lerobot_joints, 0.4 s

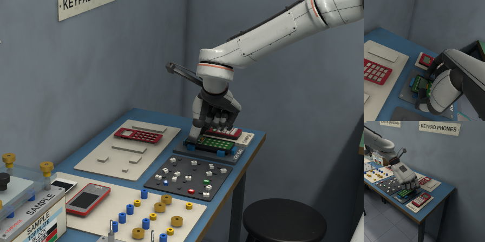R joints -3 17 108 -62 61 105, 648 -86 34, 22 6 -97, 6 -100 -5, 18, tips 24 39 155, 24 94 156, 9 63 91, -15 60 82, -31 58 74. Torso joints 425. Base. Camera 42 1292 705, 40 -83 -38, -89 -45 5
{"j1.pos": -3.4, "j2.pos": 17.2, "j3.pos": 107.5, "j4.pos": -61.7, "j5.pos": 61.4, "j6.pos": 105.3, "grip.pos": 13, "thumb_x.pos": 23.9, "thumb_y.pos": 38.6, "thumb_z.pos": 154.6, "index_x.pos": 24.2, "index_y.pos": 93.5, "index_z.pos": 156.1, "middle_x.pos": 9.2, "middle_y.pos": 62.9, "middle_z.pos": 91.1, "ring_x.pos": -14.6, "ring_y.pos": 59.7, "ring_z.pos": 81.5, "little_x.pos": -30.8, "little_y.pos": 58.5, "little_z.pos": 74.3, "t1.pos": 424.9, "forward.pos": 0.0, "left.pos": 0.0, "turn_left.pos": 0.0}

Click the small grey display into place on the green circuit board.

{"j1.pos": -3.4, "j2.pos": 17.2, "j3.pos": 107.8, "j4.pos": -61.9, "j5.pos": 61.3, "j6.pos": 105.6, "grip.pos": 2, "thumb_x.pos": 23.9, "thumb_y.pos": 41.7, "thumb_z.pos": 153.5, "index_x.pos": 24.2, "index_y.pos": 90.6, "index_z.pos": 155.0, "middle_x.pos": 9.2, "middle_y.pos": 62.7, "middle_z.pos": 91.8, "ring_x.pos": -14.8, "ring_y.pos": 60.0, "ring_z.pos": 81.1, "little_x.pos": -30.0, "little_y.pos": 58.3, "little_z.pos": 74.8, "t1.pos": 425.0, "forward.pos": 0.1, "left.pos": -0.1, "turn_left.pos": 0.0}
